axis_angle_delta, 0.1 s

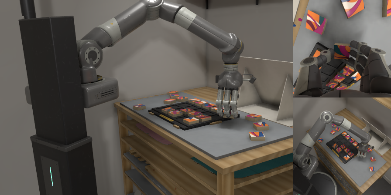R 470 -435 71, -2 -1 -100, -99 -14 3, 46, tips 0 -35 176, 30 32 178, 0 34 178, -30 33 178. Base. Camera -777 -997 482, 75 62 -24, 62 -78 -6

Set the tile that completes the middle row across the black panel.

position: 2.0 5.2 1.5; rotation: -0.01 0.03 1.00 15.0; gripper: 3.1; thumb: 0.0 0.5 -0.1; index: 0.0 -0.2 0.0; middle: 0.0 -0.4 -0.1; ring: 0.0 -0.2 0.0
base: 0.0 0.0 0.0
